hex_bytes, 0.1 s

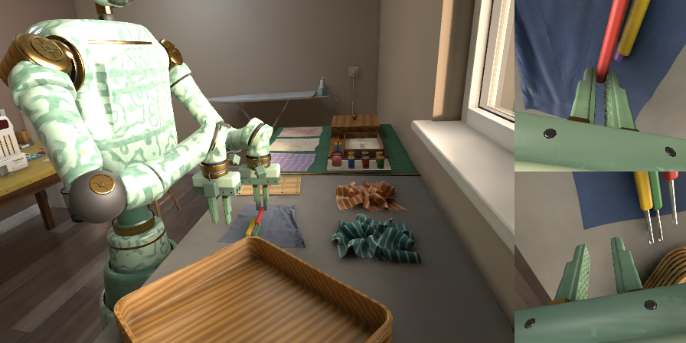R -123 381 764, 0 100 0, 96 -1 -29, 24. L -19 405 873, -1 100 1, -98 -1 18, 10. Base. Camera 454, -3 33 95, 100 8 0

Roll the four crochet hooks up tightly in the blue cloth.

81A7C680C80A80380EC8C81380B819800800800EE4800800800
